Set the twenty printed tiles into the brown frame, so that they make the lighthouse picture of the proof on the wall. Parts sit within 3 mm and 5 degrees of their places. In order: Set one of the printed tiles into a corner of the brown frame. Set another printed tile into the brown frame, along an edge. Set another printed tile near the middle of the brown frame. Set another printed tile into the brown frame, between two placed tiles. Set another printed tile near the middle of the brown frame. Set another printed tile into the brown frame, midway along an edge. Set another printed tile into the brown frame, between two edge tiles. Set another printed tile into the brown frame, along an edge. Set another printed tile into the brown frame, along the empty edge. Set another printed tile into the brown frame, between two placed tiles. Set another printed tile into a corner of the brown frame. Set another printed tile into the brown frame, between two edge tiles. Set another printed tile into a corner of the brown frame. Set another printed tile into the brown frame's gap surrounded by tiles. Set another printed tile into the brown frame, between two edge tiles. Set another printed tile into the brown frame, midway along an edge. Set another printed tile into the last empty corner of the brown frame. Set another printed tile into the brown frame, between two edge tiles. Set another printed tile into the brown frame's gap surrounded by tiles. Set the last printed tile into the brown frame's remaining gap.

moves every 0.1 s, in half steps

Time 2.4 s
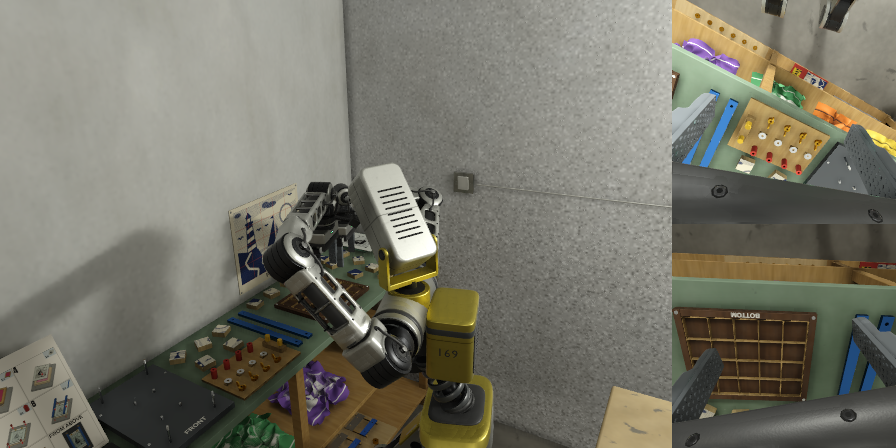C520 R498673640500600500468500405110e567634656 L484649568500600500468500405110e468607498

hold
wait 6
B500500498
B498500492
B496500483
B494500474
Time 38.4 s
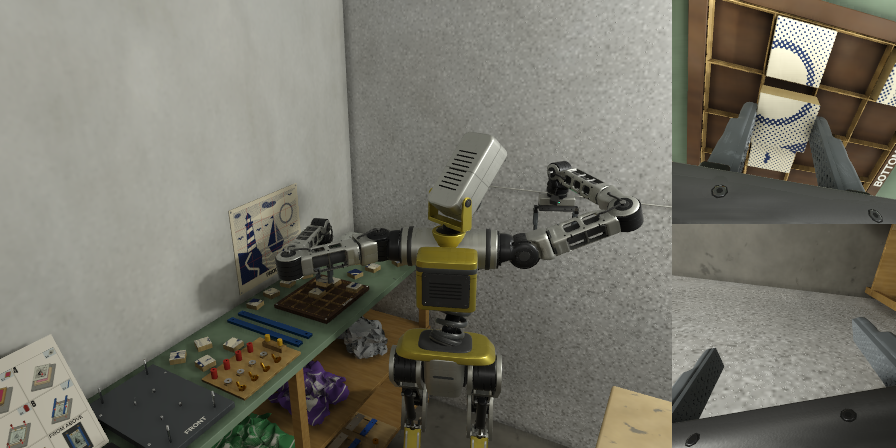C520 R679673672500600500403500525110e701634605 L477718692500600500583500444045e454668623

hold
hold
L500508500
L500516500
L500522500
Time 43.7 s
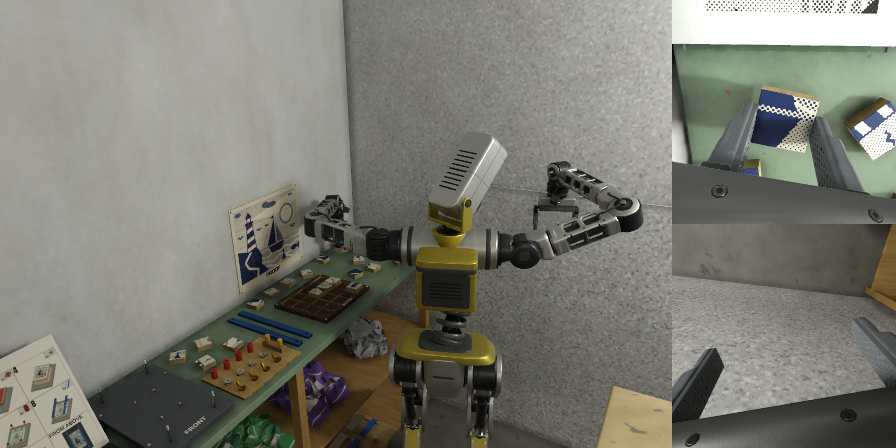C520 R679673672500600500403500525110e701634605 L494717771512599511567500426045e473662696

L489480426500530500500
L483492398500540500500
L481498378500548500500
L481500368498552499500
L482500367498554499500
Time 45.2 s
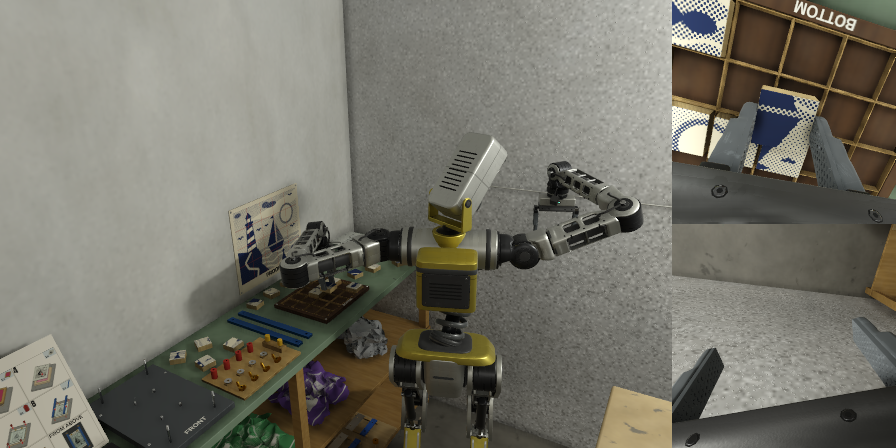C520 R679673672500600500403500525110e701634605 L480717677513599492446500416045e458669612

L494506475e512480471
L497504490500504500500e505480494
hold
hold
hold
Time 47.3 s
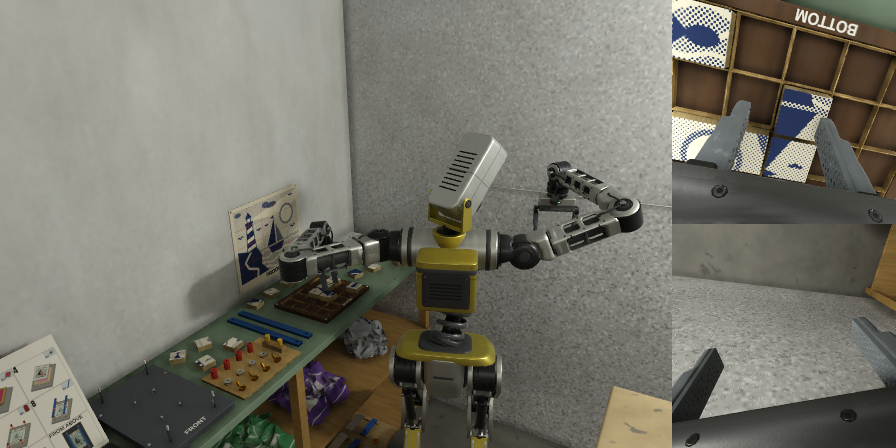C520 R679673672500600500403500525110e701634605 L484717680512599492444500417056e457665613

L558496586502498504500e462500617
L568498599503498505500e467490639
L573500605502498504500e483494652
L576500607503498502500e502496654
L575500609505498504500
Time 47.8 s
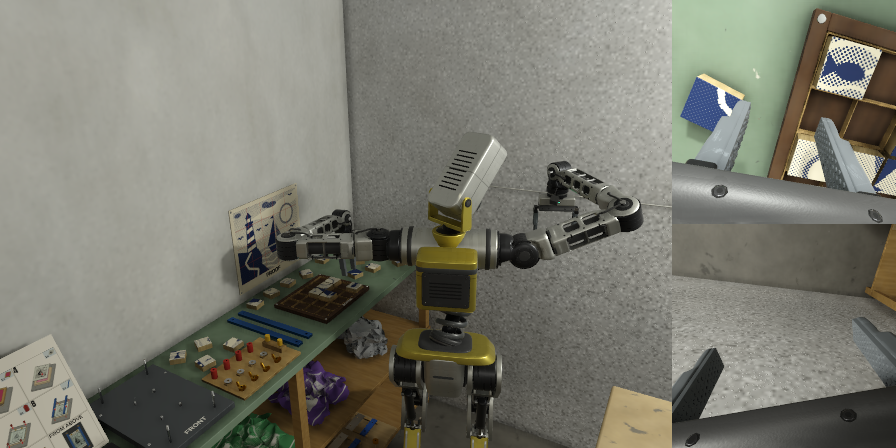C520 R679673672500600500403500525110e701634605 L503716708508599494446499416056e452664651

L573500608505496504500
L573500608505496504500
L573500608505498504500
L575500609503498505500
Re500500500 L573500608503498505500e578494604
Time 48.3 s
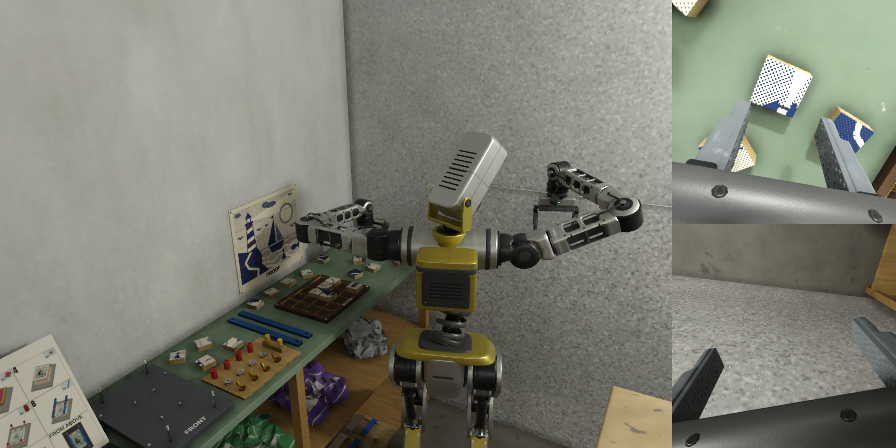C520 R679673672500600500403500525110e701634605 L523716737504600496448499414056e465663687

L573502608505498504500e586492595
L570502605506498505500e590496583
L561508591505498504500e585500566
L547510573503498502500e573502549
L527508547503500502500e546504528
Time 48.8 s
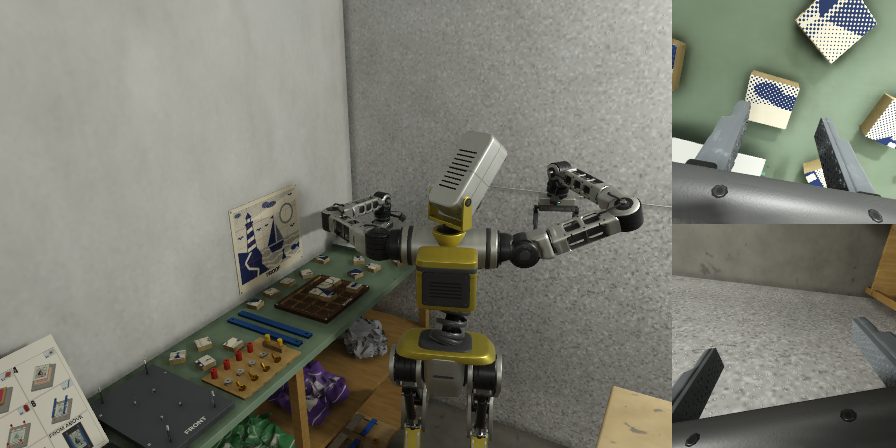C520 R679673672500600500403500525110e701633605 L540718761500600499450499413056e488662708

L512506524e524500511
L501502511
L499500504
hold
hold
L498512499500504500500
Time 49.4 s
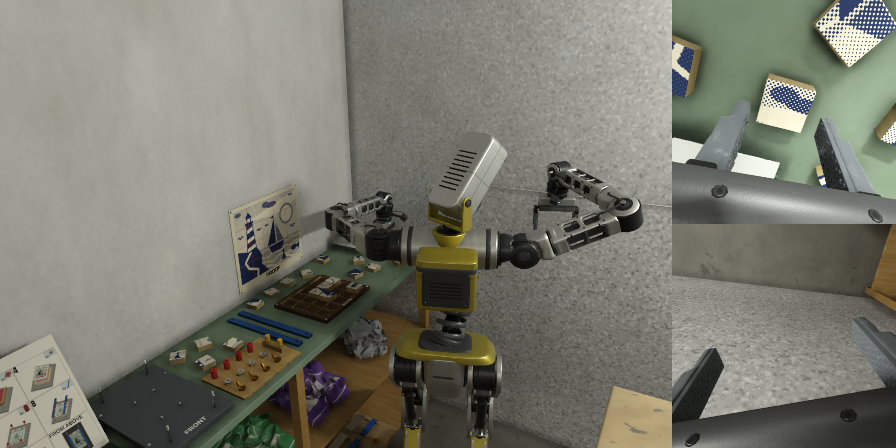C520 R679673672500600500403500525110e701634605 L540718763500600500450500414056e491662710

L500524497500508500500
L501532498500508500500
L500532500500506500500
L500524500
L500514500500500500479
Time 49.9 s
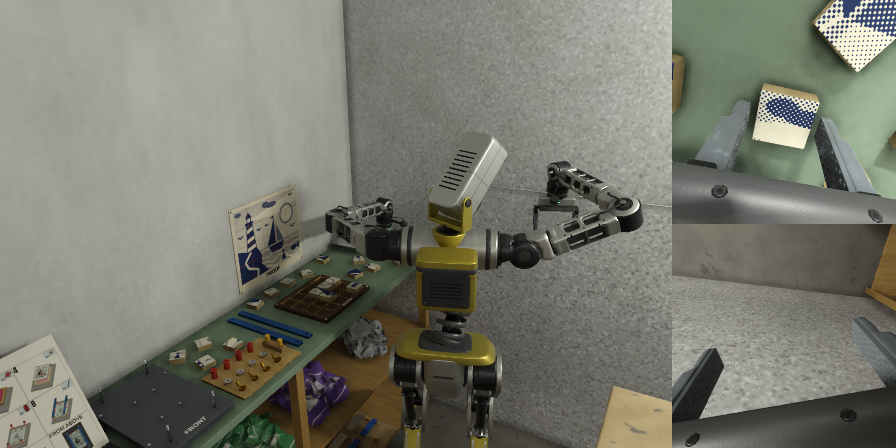C520 R679673672500600500403500525110e701634605 L540725762500600500445500416056e491665710

L500508500
hold
hold
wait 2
L500494500
L498482499
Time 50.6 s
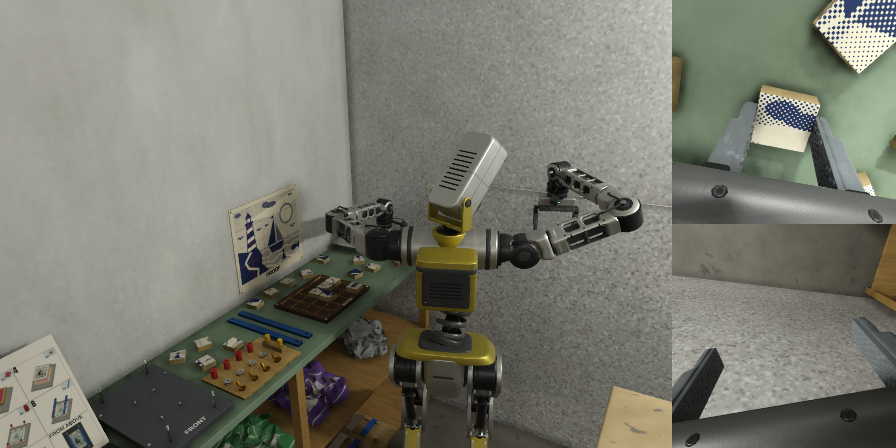C520 R679673672500600500403500525110e701634605 L540725762500600500445500416045e492665710

L495462496500496500500
L489450489500488500500
L471460475500468500500
L454480459500448500500
L434494441500428500500
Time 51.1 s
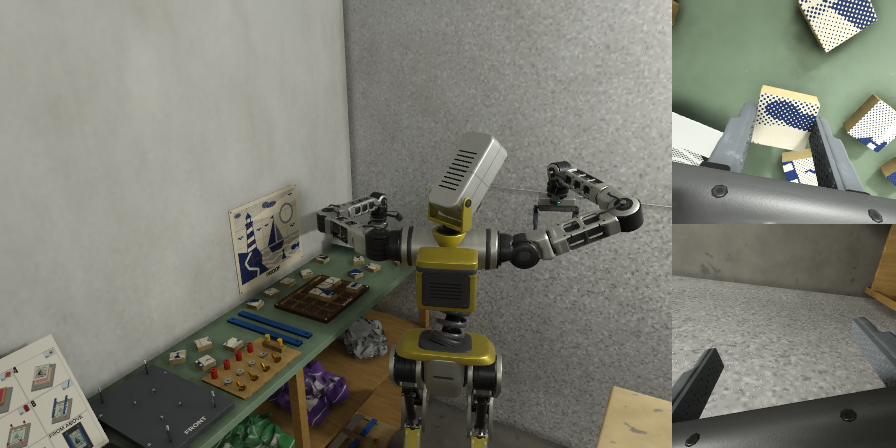C520 R679673672500600500403500525110e701634605 L533716755500600500472500404045e484662705

L423498430498414499500
L417500425498408499500
L417500425498408499500
L417500425499408502500
L417500425499406502500
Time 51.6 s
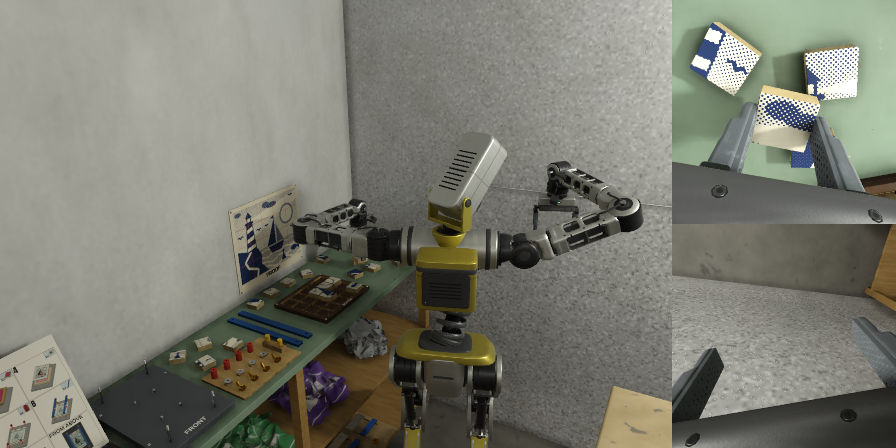C520 R679673672500600500403500525110e701634605 L510716735500600501555501416045e463663684

L417500425498406499500
L416500422498406499500
L415502424497406500500
Re500500500 L417500425499408502500e475506389
L417500425500408500500e485510386
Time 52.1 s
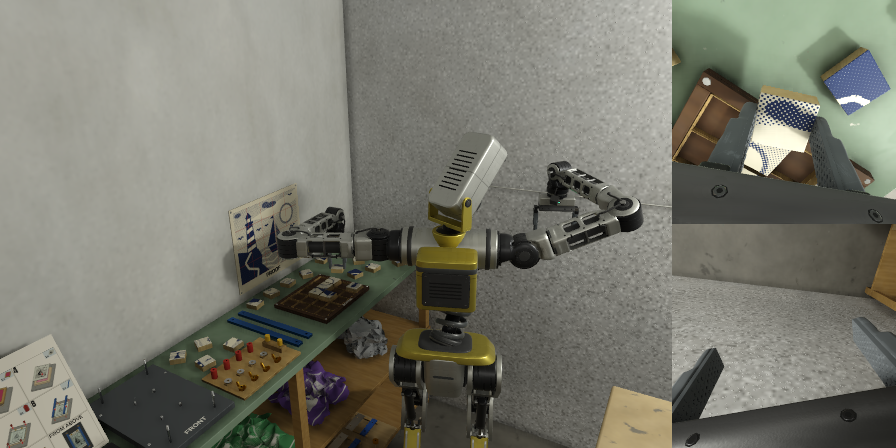C520 R679673672500600500403500525110e701634605 L487716714500600501599500489045e452663654

L417500425500408500500e495510387
L417500425497408500500e502506390
L418500426497408500500e510502396
L422502431499412502500e517504407
L430502437500422500500e520504422
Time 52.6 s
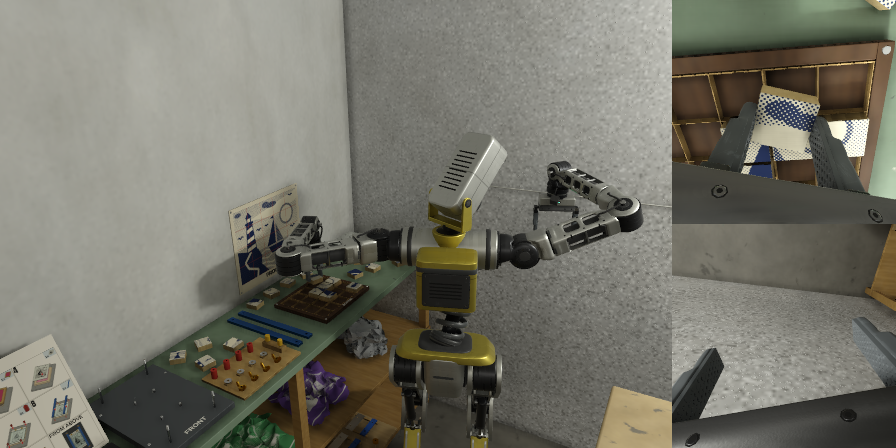C520 R679673672500600500403500525110e701634605 L465716694500600500574500567045e453665625

L449506455500444500500e516500447
L468508470499466502500e511502466
L485506486499484502500
L495504496500494500500
L499502502
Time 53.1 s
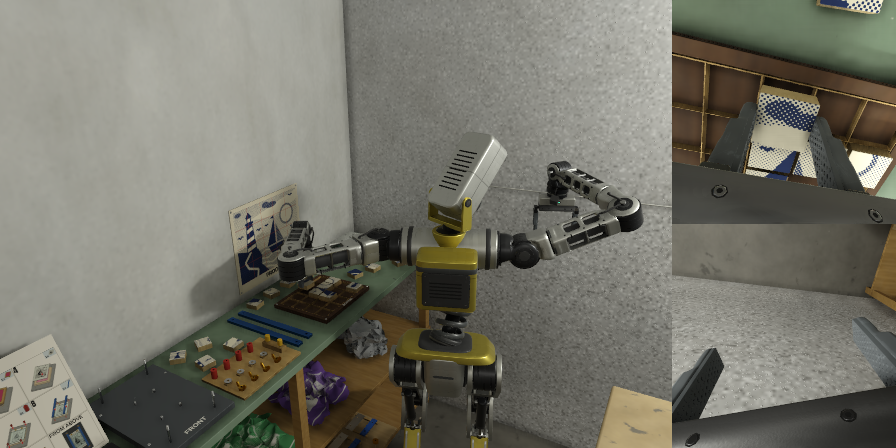C520 R679673672500600500403500525110e701634605 L459718689500600500556500583045e456666617

hold
hold
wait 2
L500508500
L500516500
L500522500
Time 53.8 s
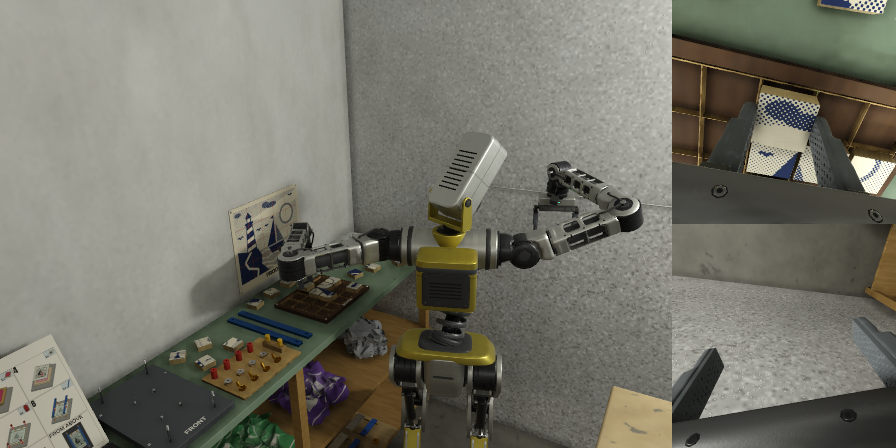C520 R679673672500600500403500525110e701634605 L459720689500600500556500583045e456666617

L500524500
L500520500
L500512500500500500511
hold
hold
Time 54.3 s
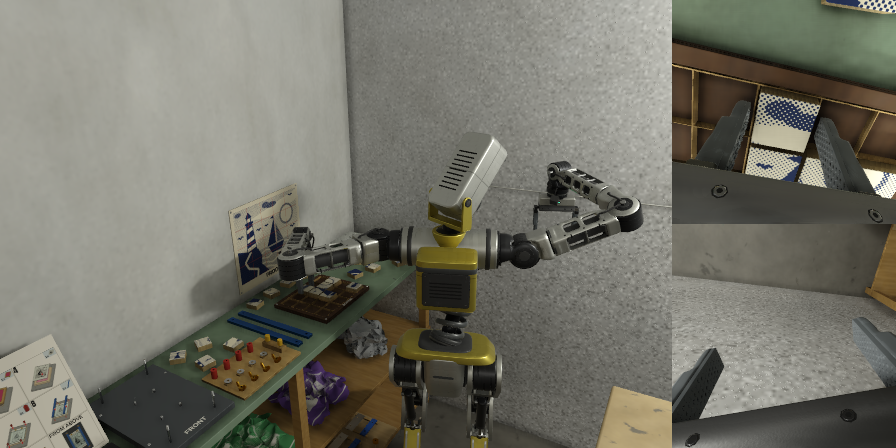C520 R679673672500600500403500525110e701634605 L459724689500600500556500583056e456666617

L500500500
hold
L500494500
L498484499
L495470496500498500500
L486462492500494500500e503504492
L463470479500488503500
